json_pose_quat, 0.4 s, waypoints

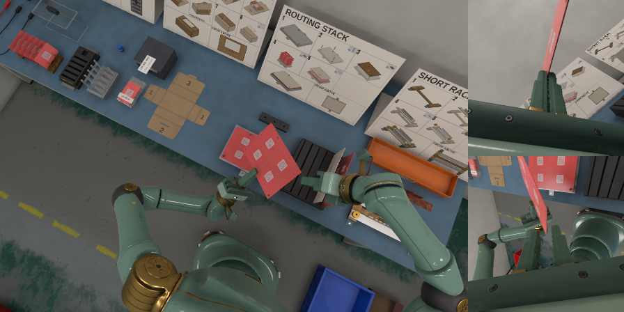R 467 18 325, -6 54 -84, 27 -80 -53, 17. L 444 156 174, 77 -32 56, 27 -62 -74, 1. Base. Camera 290 151 1101, 18 9 -98, 48 -87 0
{"right": {"position": [0.467, 0.018, 0.325], "rotation": [0.281, -0.949, -0.139, -0.011], "gripper": 0.017}, "left": {"position": [0.444, 0.156, 0.174], "rotation": [0.298, -0.348, 0.318, -0.830], "gripper": 0.001}, "base": [0.000, 0.000, 0.000]}

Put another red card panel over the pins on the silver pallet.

{"right": {"position": [0.465, 0.004, 0.289], "rotation": [0.184, -0.971, -0.098, -0.115]}, "left": {"position": [0.451, 0.167, 0.147], "rotation": [0.364, -0.415, 0.385, -0.739], "gripper": 0.000}}
